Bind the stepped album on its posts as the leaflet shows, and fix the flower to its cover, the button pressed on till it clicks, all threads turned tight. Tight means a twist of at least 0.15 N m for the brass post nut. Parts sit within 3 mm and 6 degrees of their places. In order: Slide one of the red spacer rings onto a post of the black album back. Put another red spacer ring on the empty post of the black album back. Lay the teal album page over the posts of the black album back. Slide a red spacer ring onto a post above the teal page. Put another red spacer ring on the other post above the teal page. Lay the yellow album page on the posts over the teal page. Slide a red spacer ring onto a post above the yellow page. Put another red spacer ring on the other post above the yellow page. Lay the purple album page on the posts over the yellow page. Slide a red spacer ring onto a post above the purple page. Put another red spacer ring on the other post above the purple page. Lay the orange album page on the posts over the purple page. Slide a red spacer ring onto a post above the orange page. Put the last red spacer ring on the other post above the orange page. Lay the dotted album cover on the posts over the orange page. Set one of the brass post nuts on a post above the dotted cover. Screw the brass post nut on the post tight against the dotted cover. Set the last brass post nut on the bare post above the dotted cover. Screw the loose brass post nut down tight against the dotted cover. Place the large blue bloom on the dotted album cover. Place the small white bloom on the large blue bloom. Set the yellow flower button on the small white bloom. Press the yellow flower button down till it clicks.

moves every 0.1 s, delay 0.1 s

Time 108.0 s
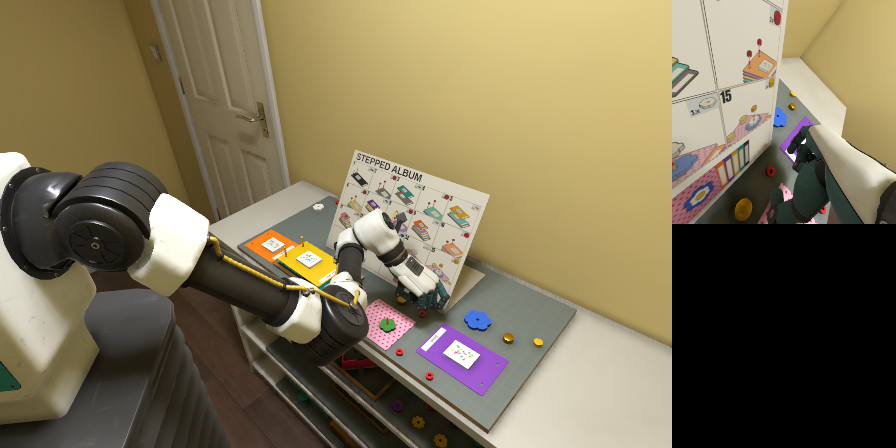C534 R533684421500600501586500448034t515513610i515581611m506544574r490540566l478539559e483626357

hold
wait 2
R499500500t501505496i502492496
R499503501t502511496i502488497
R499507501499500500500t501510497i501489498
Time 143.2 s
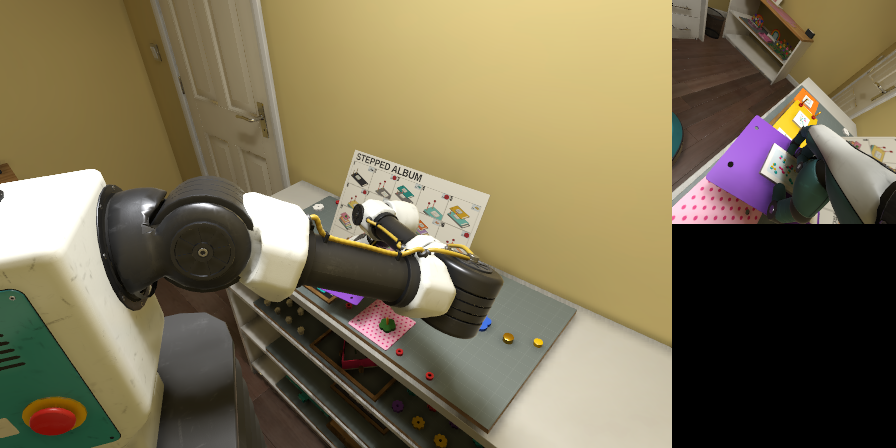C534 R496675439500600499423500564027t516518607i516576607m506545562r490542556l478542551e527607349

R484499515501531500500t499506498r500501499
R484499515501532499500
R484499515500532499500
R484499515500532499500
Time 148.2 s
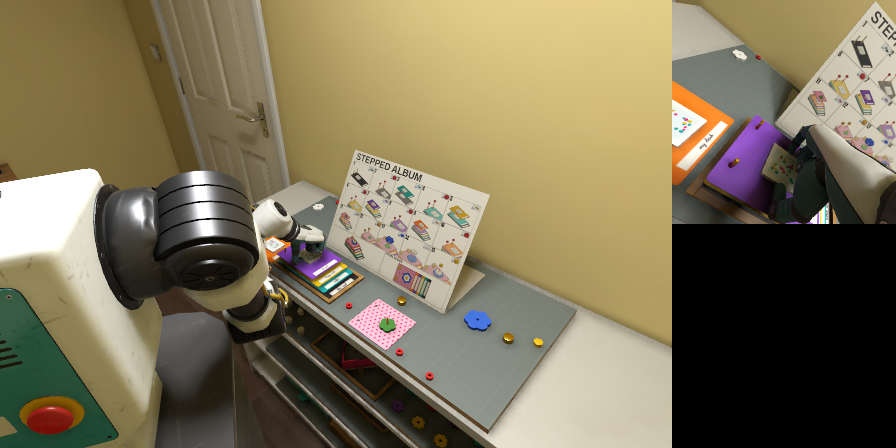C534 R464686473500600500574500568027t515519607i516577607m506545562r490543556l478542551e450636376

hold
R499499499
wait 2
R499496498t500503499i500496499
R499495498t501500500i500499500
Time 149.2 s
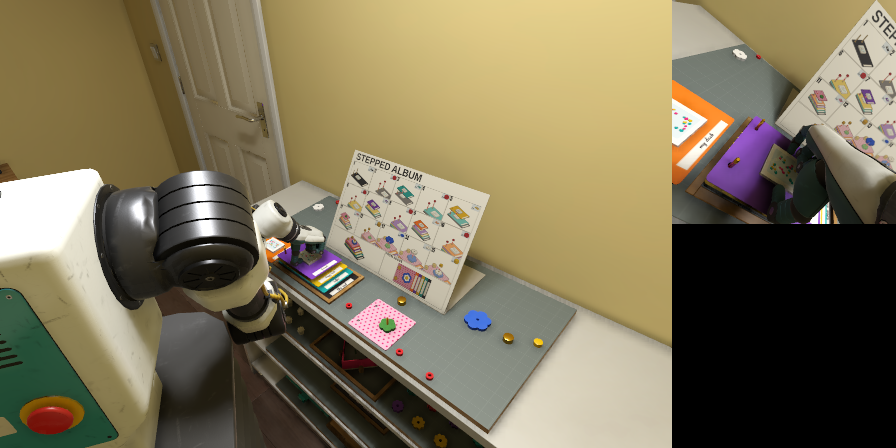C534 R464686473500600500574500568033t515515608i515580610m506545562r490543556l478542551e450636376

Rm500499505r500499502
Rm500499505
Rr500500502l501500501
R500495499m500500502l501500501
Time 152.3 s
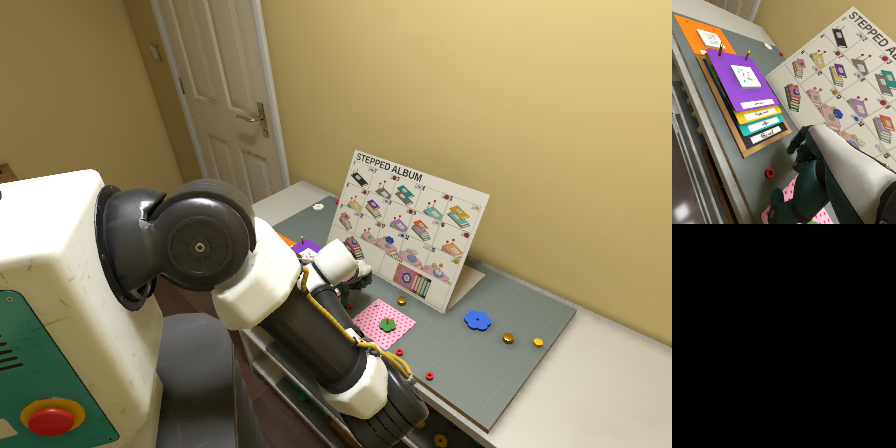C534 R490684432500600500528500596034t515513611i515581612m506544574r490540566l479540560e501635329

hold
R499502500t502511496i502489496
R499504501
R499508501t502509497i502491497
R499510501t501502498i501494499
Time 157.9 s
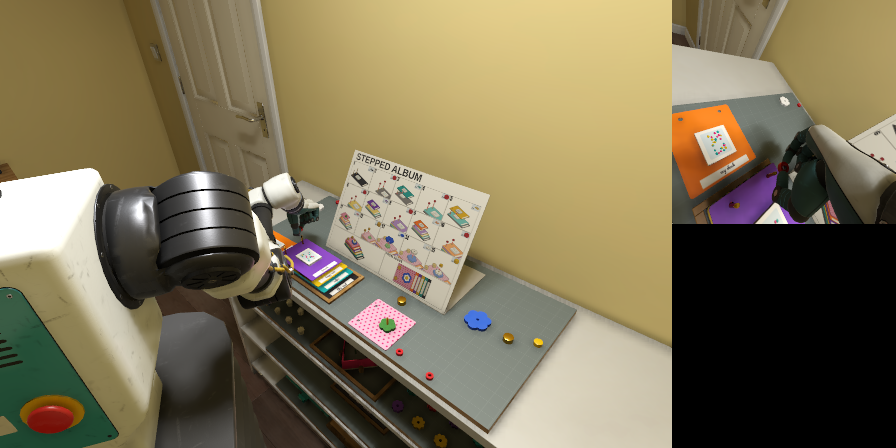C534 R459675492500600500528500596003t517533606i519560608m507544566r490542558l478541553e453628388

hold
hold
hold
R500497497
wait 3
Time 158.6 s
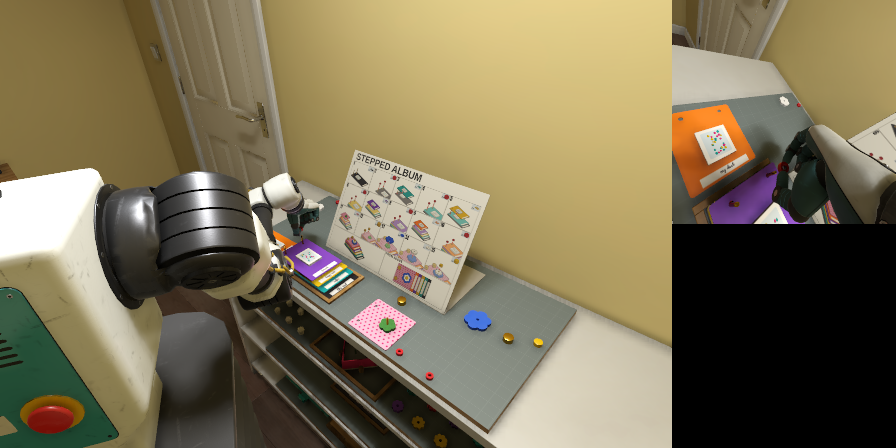C534 R459675492500600500528500596003t517533606i519560608m507544566r490542558l478541553e453628388

R499499499
R500501499
R500502498
R500503498
R500504498
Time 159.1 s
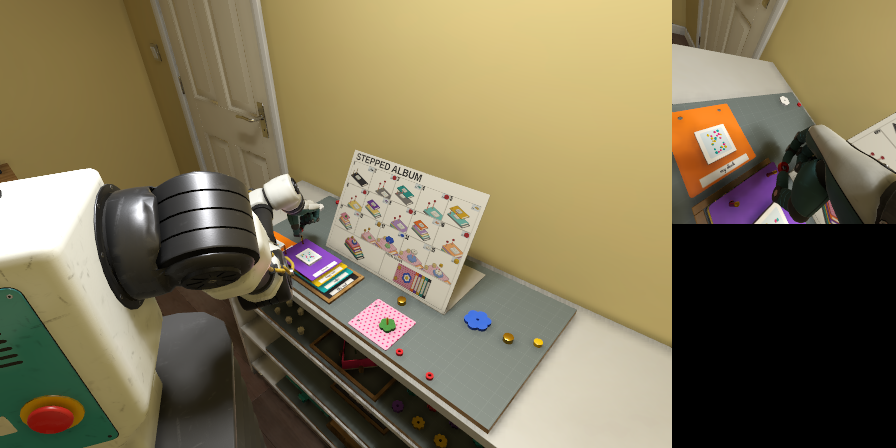C534 R459676491500600500528500596003t517533606i519560608m507544566r490542558l478541553e453628387

R500504499
R500504499
R499503499
R499504498
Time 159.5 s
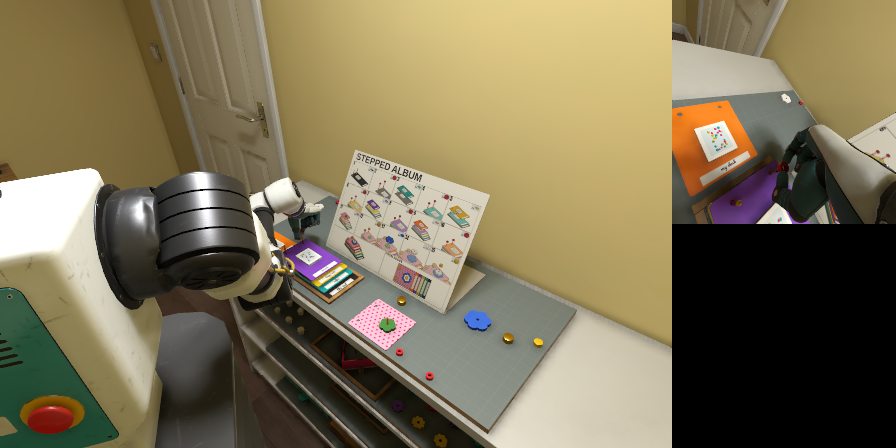C534 R459678491500600500528500596003t517533606i519560608m507544566r490542558l478541553e453628388

R499504498t501503499i500496498
R500504499
R499503499
R499504499
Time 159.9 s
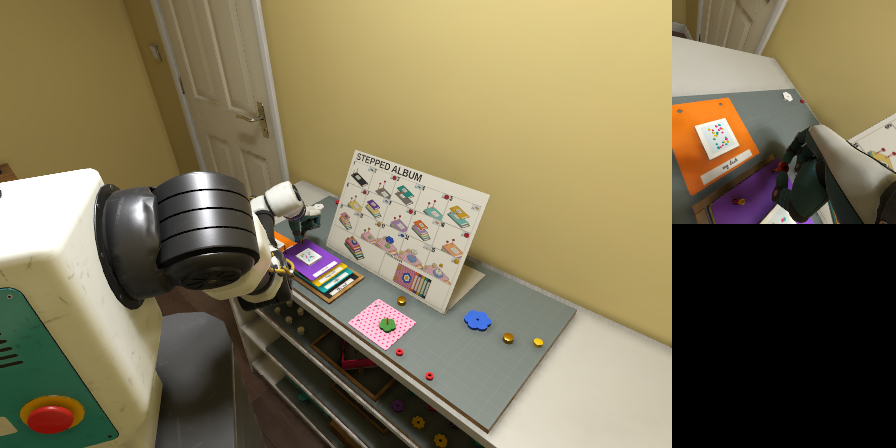C534 R459681491500600500528500596003t518533606i518560607m507544566r490542558l478541553e453628388

R499504499
R500504499
R500503499
R500504499
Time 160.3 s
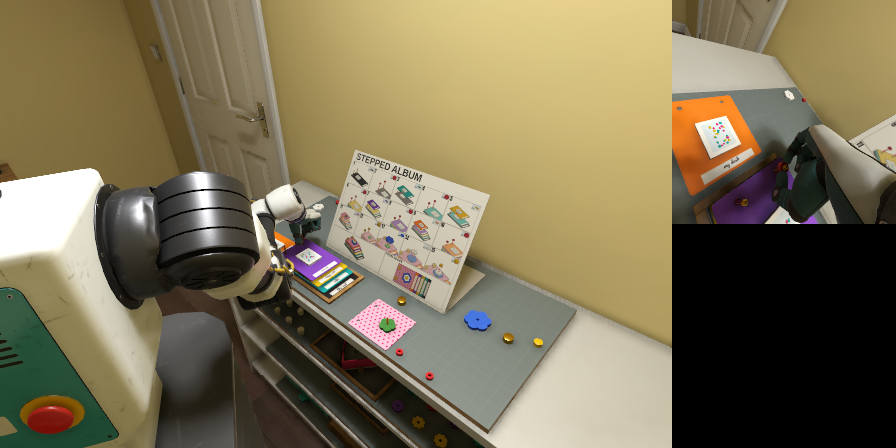C534 R459683491500600500528500596003t518533606i518560607m507544566r490542558l478541553e453628388

R499503499
R499504499
R499504499t500503499i500497499
R499503499l500500501
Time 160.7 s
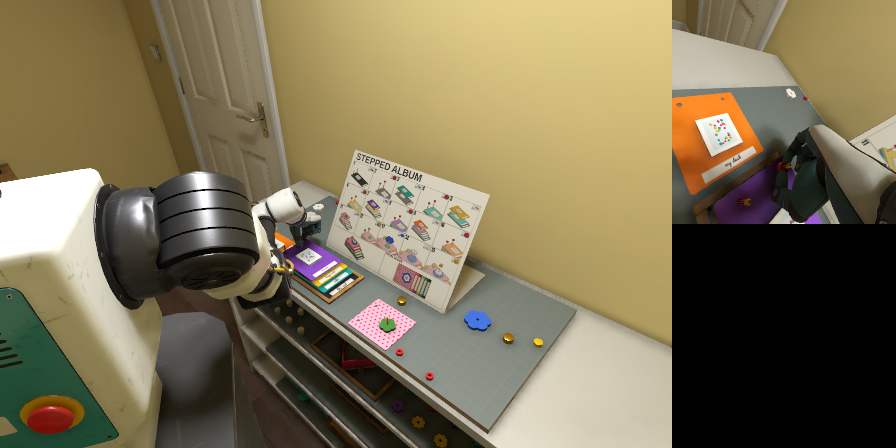C534 R459685491500600500528500596004t518533606i518560607m507544566r490542558l478541553e453628388

R499503499
R500503499
R499498499
R500498498
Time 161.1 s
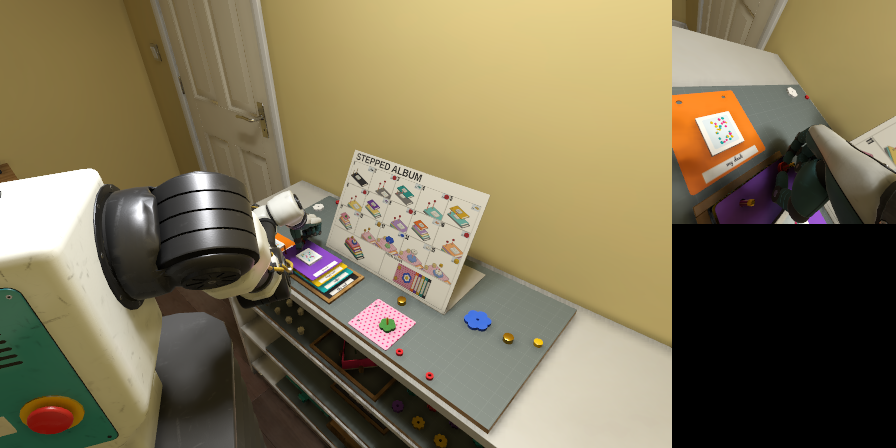C534 R459687492500600500528500596004t518533606i518559607m507544566r490542558l478541553e453627388

hold
hold
hold
hold
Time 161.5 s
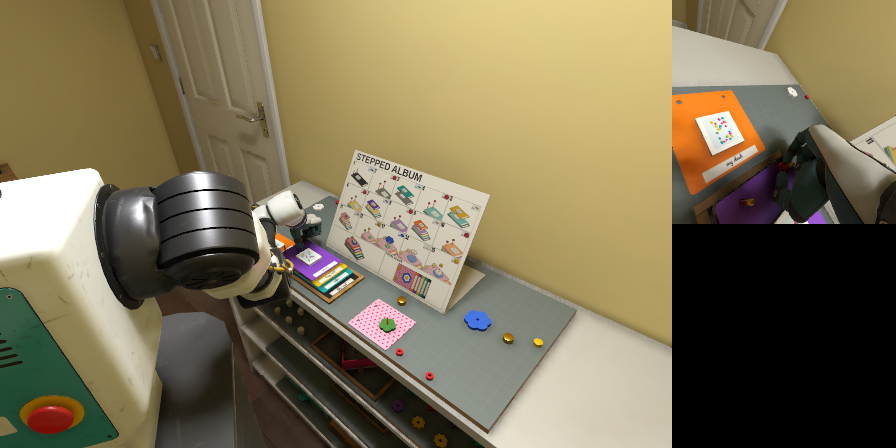C534 R459687491500600500528500596004t518533606i518560607m507544566r490542558l478541553e453628388

hold
R499497499t500501500i500499500
Rt500499500i500501500
Rt500497500i500503500
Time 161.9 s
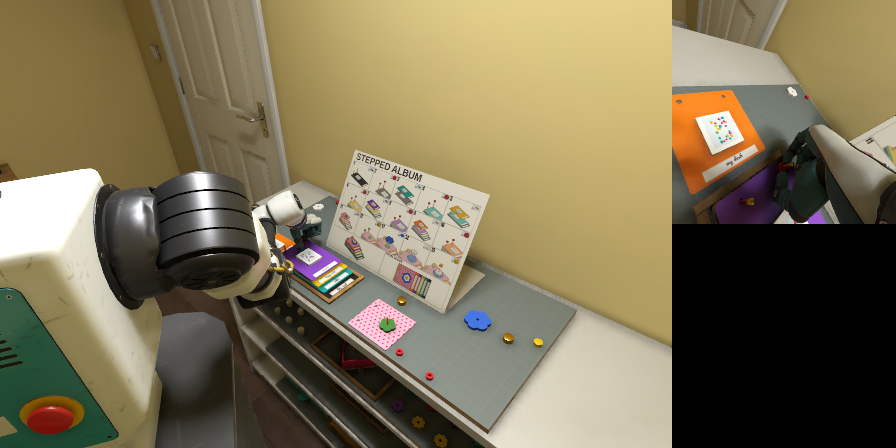C534 R459687491500600500528500596004t518533606i518560608m507544566r490542558l478541553e453628388

Rt500496501i500504500
Rt500497500
Rm500500503r500500502l500500502
R500494499m500500506r500499505
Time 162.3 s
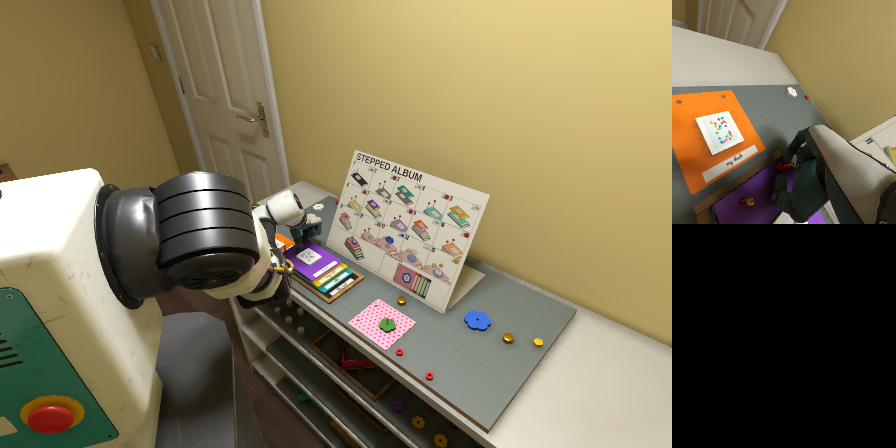C534 R459686491500600500528500596010t518529607i518564608m507544566r490542558l478541553e453628388

R500487499i500501500m500500506
R500480498m500500505r500499505l500500502
R501478496500501500500r500500502
R505481489500503500500r500500502
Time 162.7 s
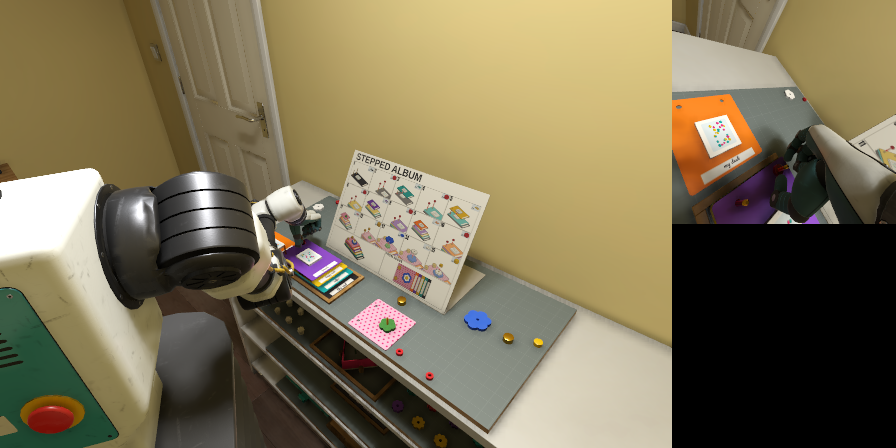C534 R459682491500600500528500596010t518529607i518565608m507544572r490540564l478541556e453628388

R512488479500505500500l501498503
R520495468500509500500
R527499457500513500500l500500501
R532500449500517500500l500500501
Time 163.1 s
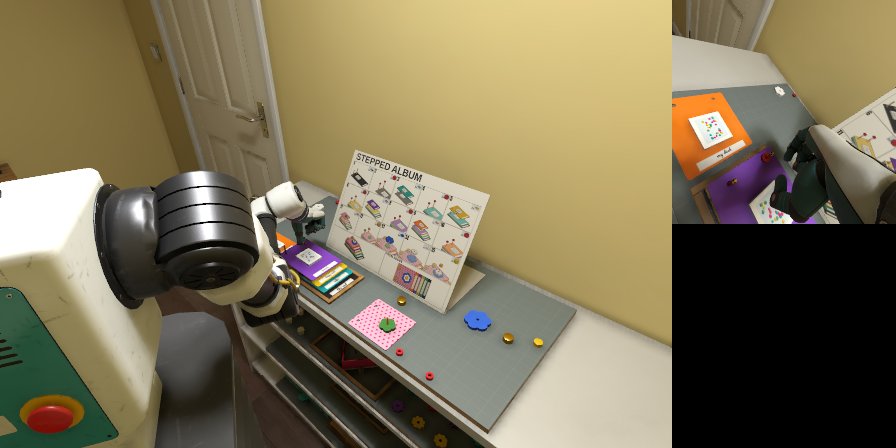C534 R464678484500600500535500594011t518529607i518565608m507544574r490540566l479539559e457634380

R534501445500521500500
R535502444499523500500
R535503444499525500500
R535503444499526500500
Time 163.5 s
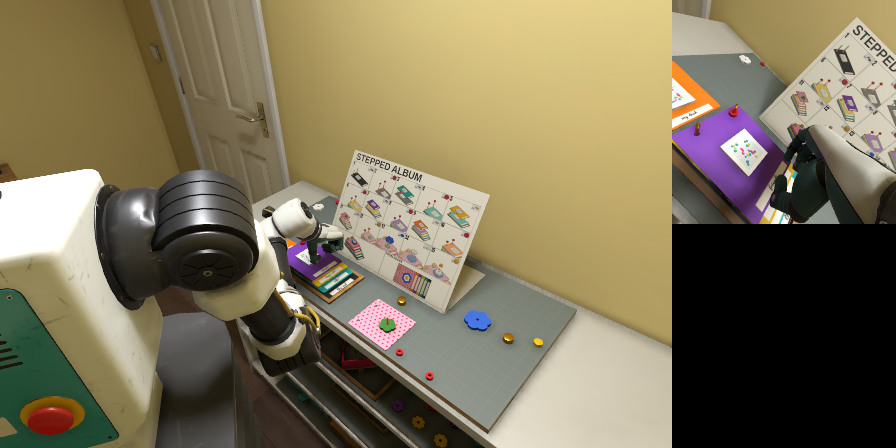C534 R478679458500600500563500577011t518529607i518565608m507544574r490540566l479539560e469644357

R535503443499527499500
R535503444499527499500
R536504443500527500500
R536504444500526500500
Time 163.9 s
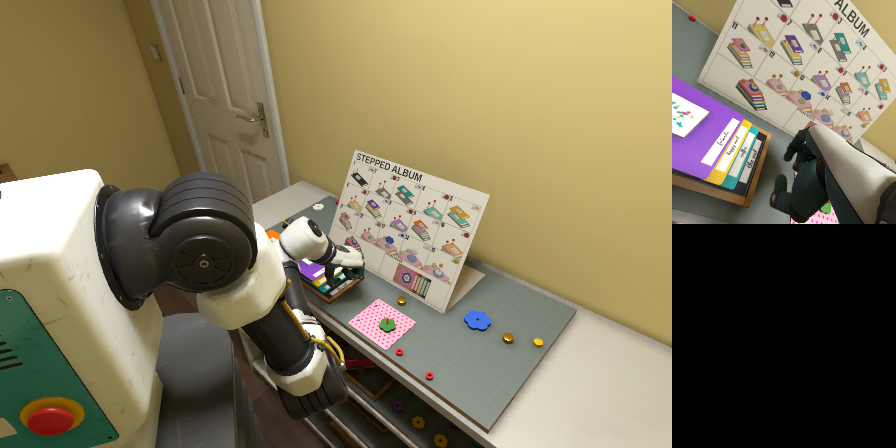C534 R490680437500600500585500552011t518529607i518565608m507544574r490540566l479539560e477645345

R536504444499525500500
R535503446499523499500
R534503448499521499500
R529502455499517500500
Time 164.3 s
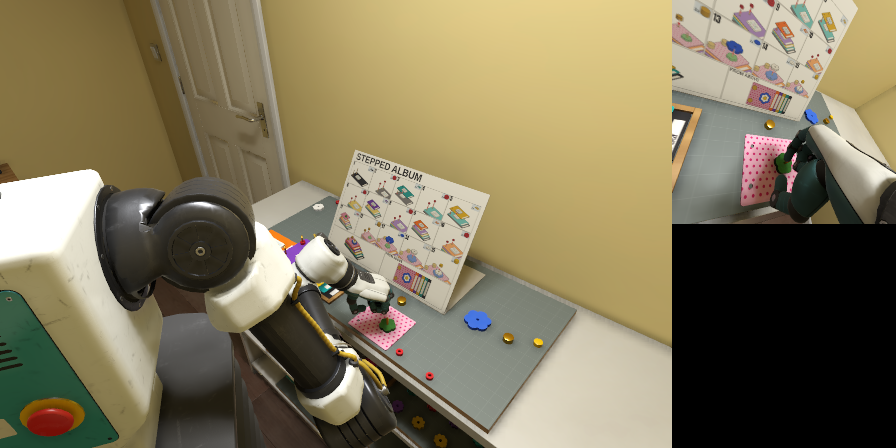C534 R505682413500600501598500519011t518529607i518565608m507544574r490540566l479539560e493639328

R524502462499513500500
R518501471499509500500
R512500479499505500500
R506499488500503500500
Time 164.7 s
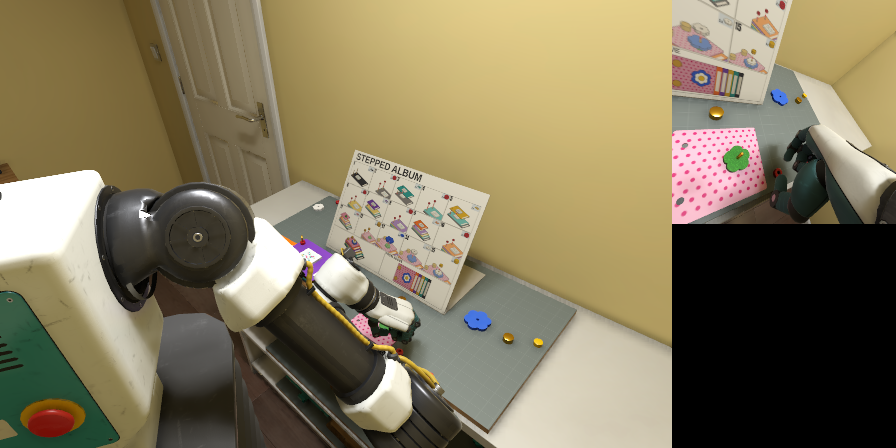C534 R515683396500600500600500500011t518529607i518565608m507544574r490540566l479539560e510627319

hold
hold
hold
hold
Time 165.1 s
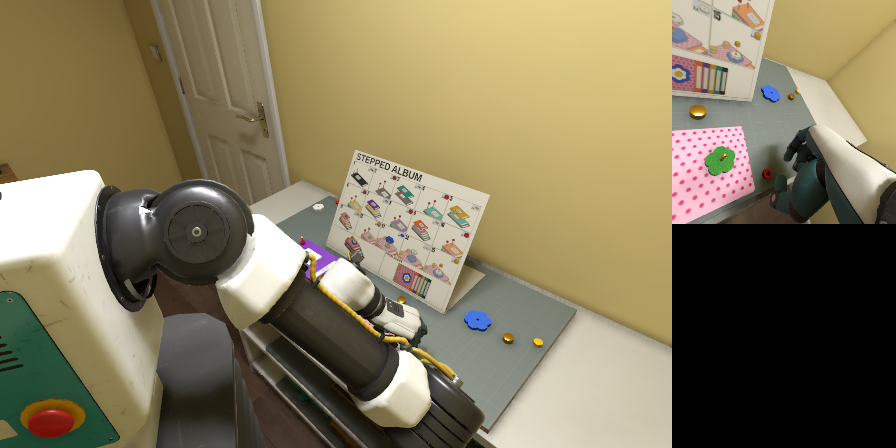C534 R517683393500600501600500497011t518529607i518565608m507544574r490540566l479539560e514623317

R499500501
R499500502
hold
R498499502
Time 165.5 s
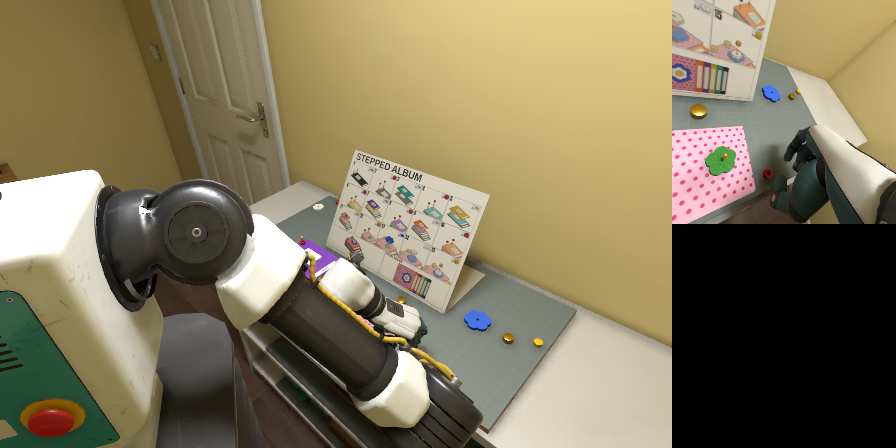C534 R517684393500600500600500497011t518529607i518565608m507544574r490540566l479539560e513623317

hold
hold
hold
R499505501
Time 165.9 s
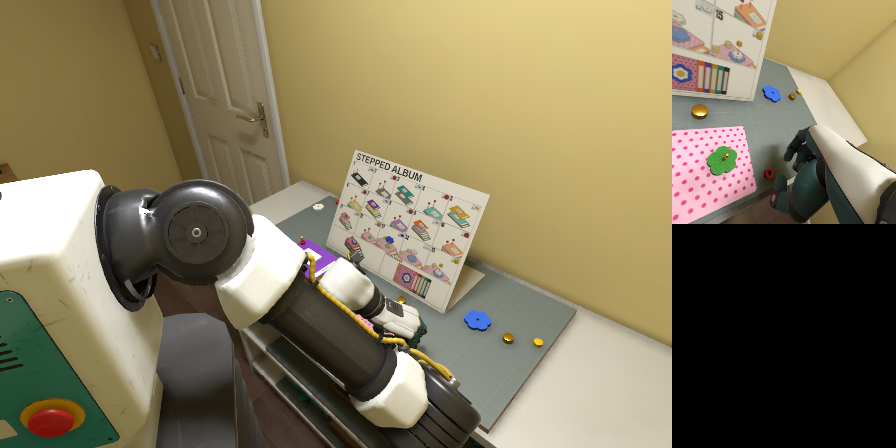C534 R516684394500600500600500497011t518529607i518565608m507544574r490540566l479539560e513624317

R500511501
R499517501
R499520501
R499517501
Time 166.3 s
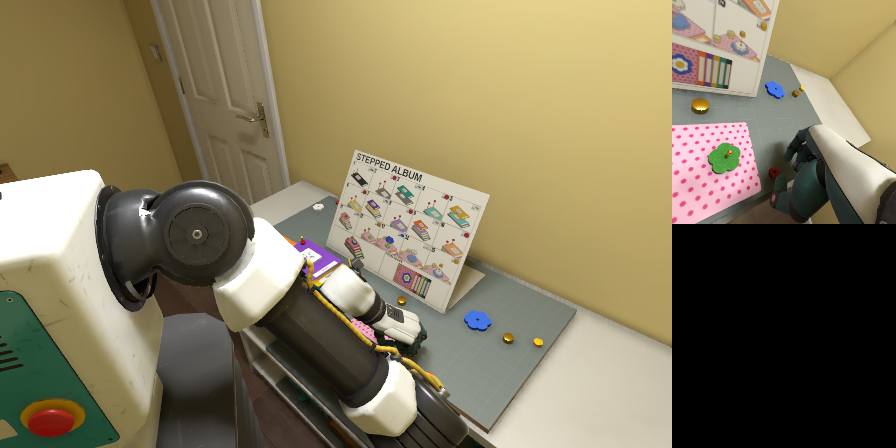C534 R517689394500600500600500497011t518529607i518565608m507544574r490540566l479539560e509627317

R499512501
R499508501
R499505501
R499502501
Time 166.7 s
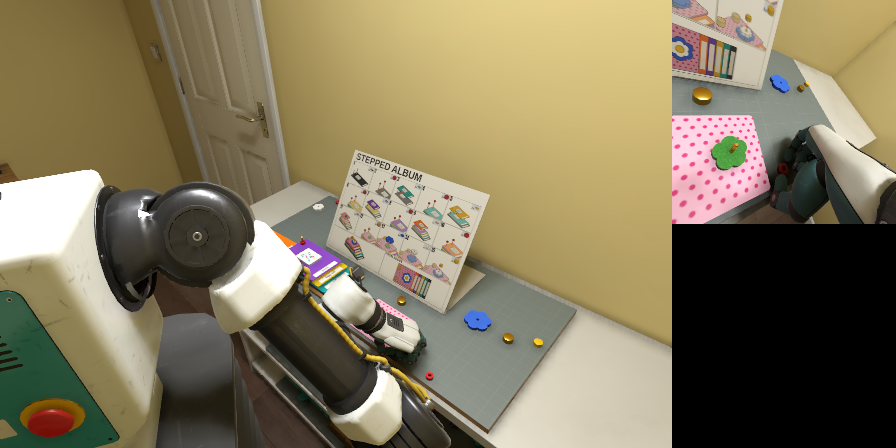C534 R517695394500600500600500497011t518529607i518565608m507544574r490540566l479539560e504631316

hold
Ri499500500
hold
R498500500499500500500
hold
Ri500500501
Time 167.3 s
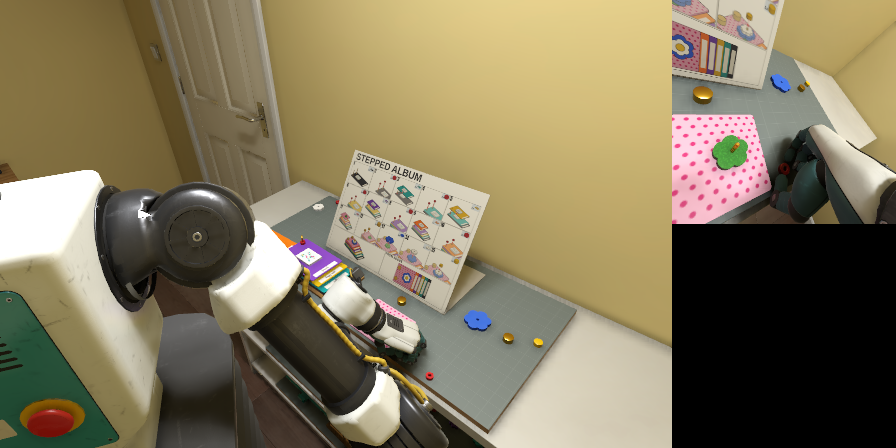C534 R517695394500600500600500497010t518529606i518565607m507544574r490540566l479539560e504631316

Rt500505500i500496501
hold
R499500500i501495500
Ri501495500
Ri500497500
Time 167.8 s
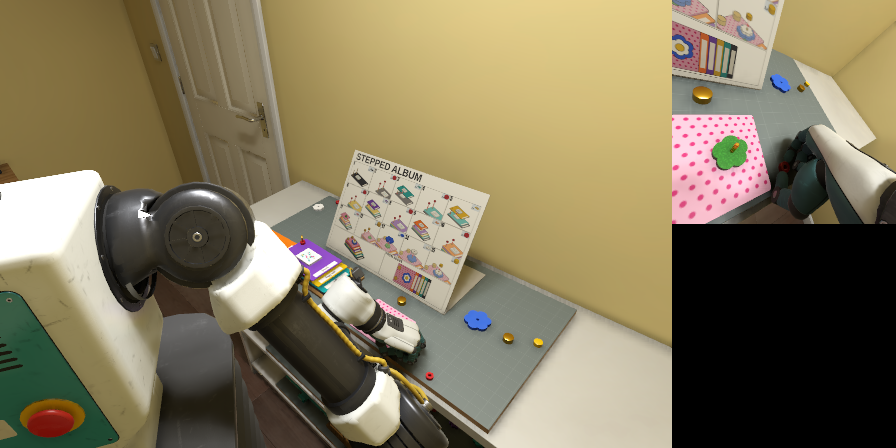C534 R517695394500600500600500497005t518533606i518563608m507544574r490540566l479539560e504631316

Rt500499499i500498499l500500499
Rt500500498i500497498m500500497r500500497l501500497
hold
Rt500503499m500500497r500500497l501500497
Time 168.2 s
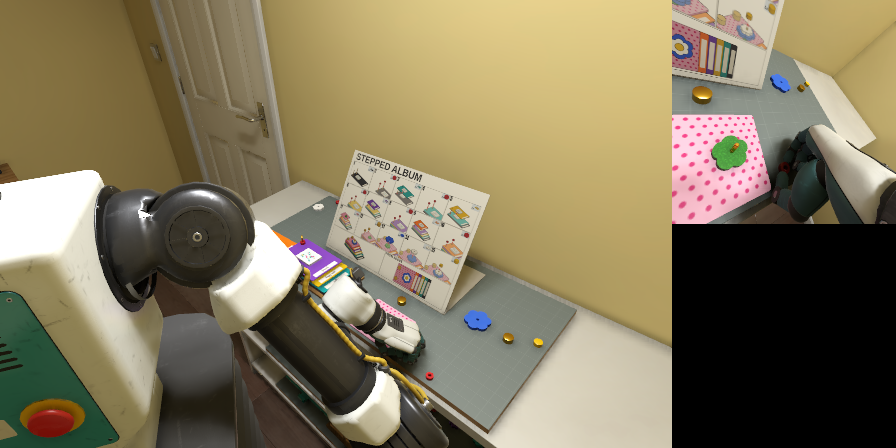C534 R517695394500600500600500497005t517532606i518561607m507544573r490540565l479539559e504631316

Ri500497500m500500497r500500497l500500497
Rm500500497
Rm500500497r499500497l500501498
Rm500500497r499501498
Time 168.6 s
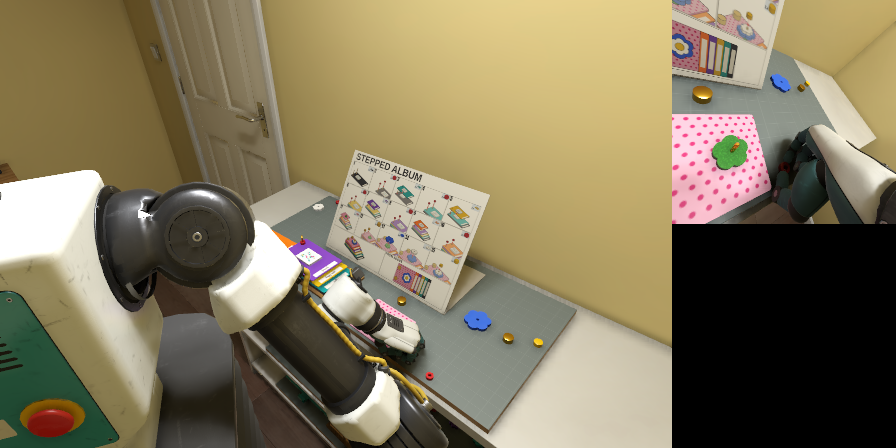C534 R517695394500600500600500497004t517533606i518561607m507544569r491540561l479539555e504631316

Rl500501499
Rr500501499l500501499
Ri501496499r500501499
Rm500501499
hold
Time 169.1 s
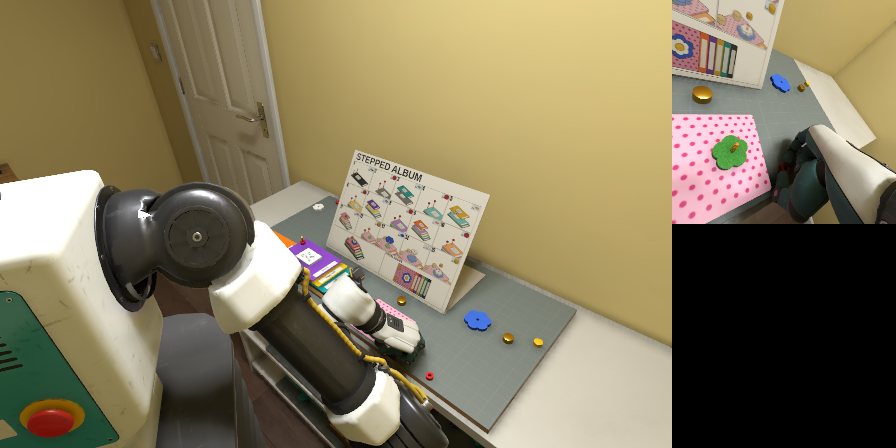C534 R517695394500600500600500497004t517533606i518560607m507544566r490541559l478541553e504631316

hold
R498492501
R497485502500499500500
R492479509500496499500
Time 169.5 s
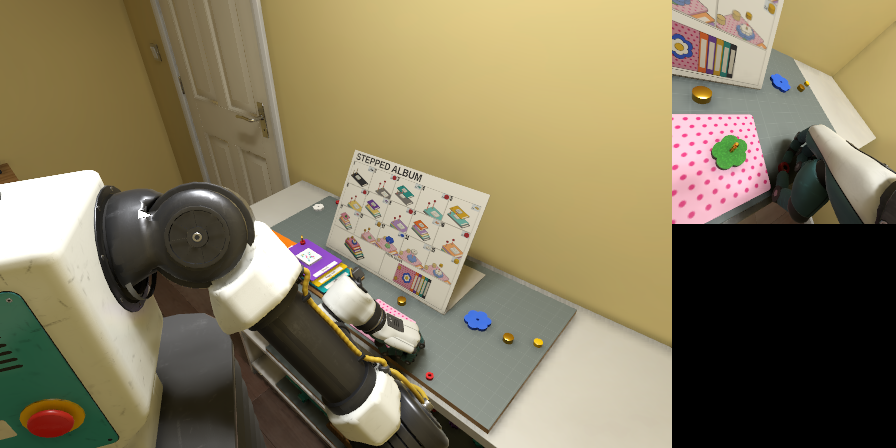C534 R517694394500600500600500497004t517533606i519560608m507545565r490542558l478541553e504631316

R484479518500493500500t501503499
R473481530500489500500
R465485539500486500500
R458487547500482500500
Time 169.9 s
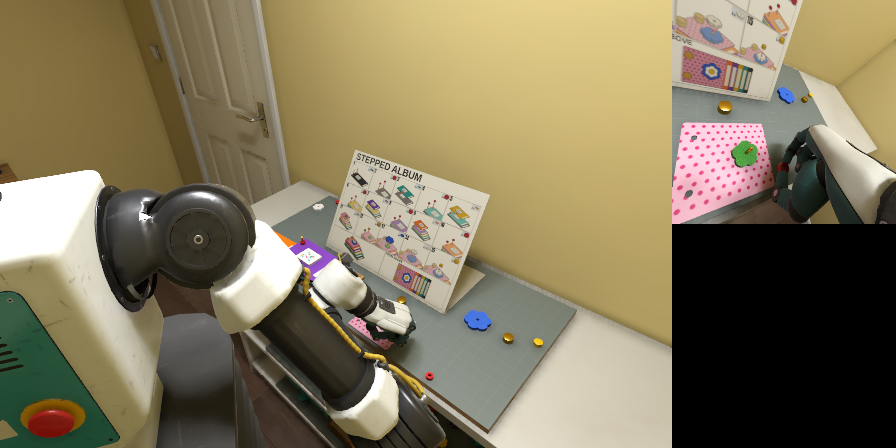C534 R511686401500600500600500507004t518533606i519560608m507545565r490542558l478541553e501634320

R455489550500478499500
R455491550500476499500
R455492550500474500500
R456492550500473500500
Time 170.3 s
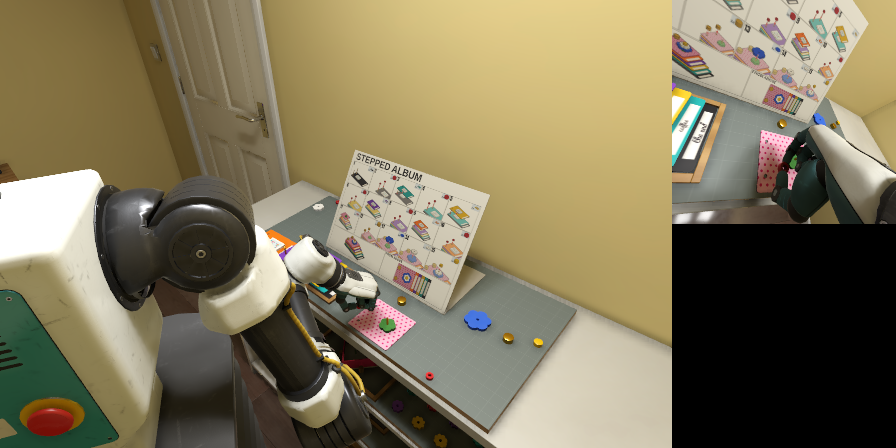C534 R494682422501600499594500535004t518533606i519560608m507545565r490542558l478541553e480644333

R456493550501473500500
R456493550501473500500
R455493550501473501500
R455493550500474501500
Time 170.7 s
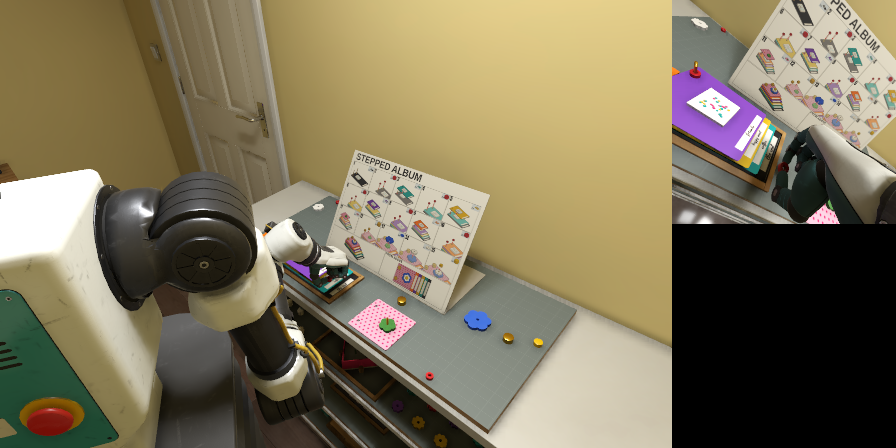C534 R475679446501600500570500571004t518533606i519560608m507545565r490542558l478541553e462646352

R455493550500475500500
R458493547501478500500
R460494543501481501500
R467494536501486501500
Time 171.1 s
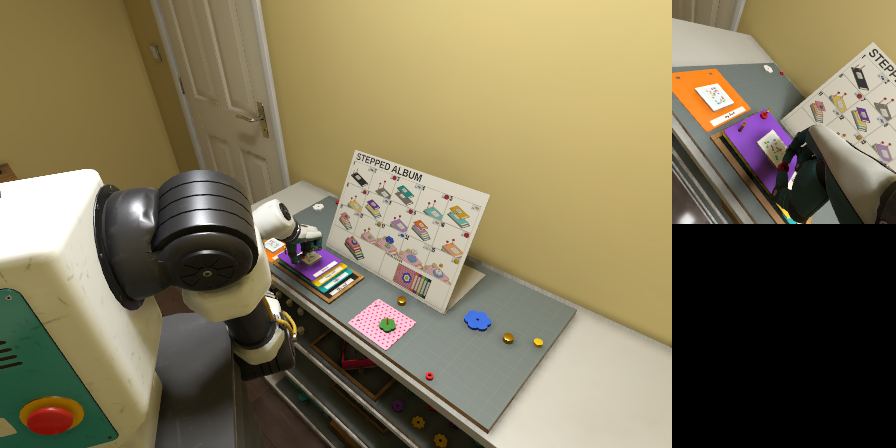C534 R459677465501600499545500589004t518533606i519560608m507545565r490542558l478541553e453642364

R473494529501490501500
R481495521501493500500
R487496514500495500500
R493498506
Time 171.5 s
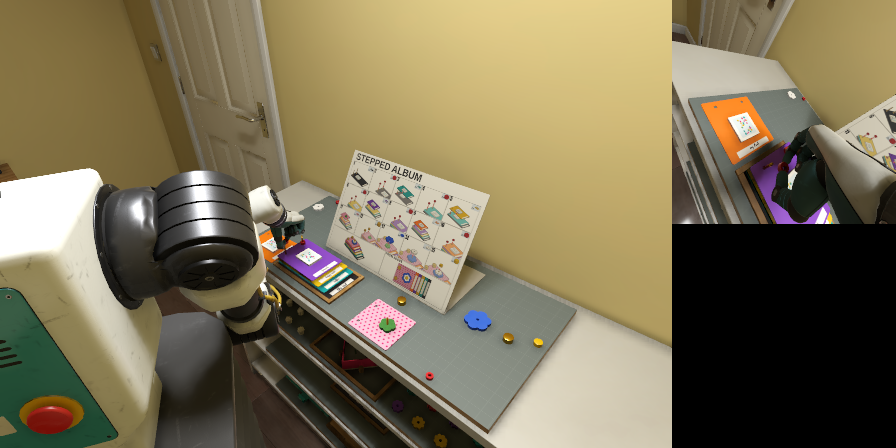C534 R448675479501600500530500595004t518533606i519560608m507545565r490542558l478541553e447636376

hold
hold
hold
R500498499
